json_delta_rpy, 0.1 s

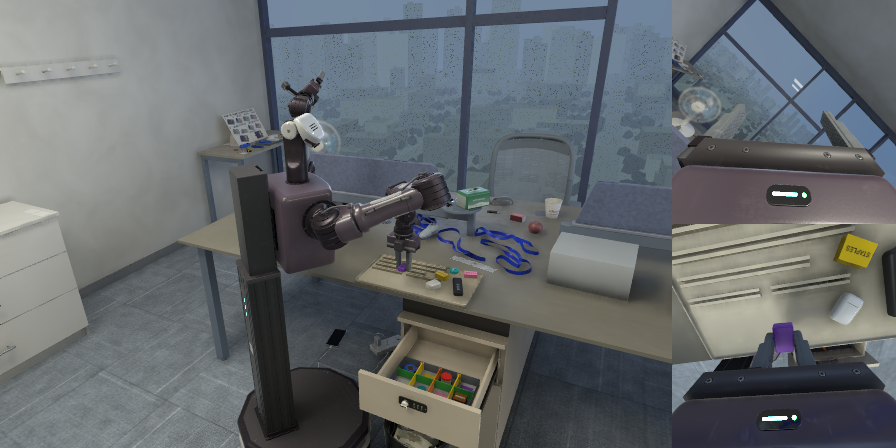R 403 -79 387, 1 1 -100, 54 -84 0, 27. L 295 444 998, 56 77 30, 46 -60 65, 110. Base. Camera -390 -1376 1179, 35 86 -38, 92 -40 -5

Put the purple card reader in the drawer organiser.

{"right": {"position": {"x": -8.1, "y": -21.8, "z": -0.1}, "rotation": {"roll": 0.3, "pitch": 0.0, "yaw": -2.9}, "grip": 0.21}, "left": {"position": {"x": 0.0, "y": -0.7, "z": 0.2}}}
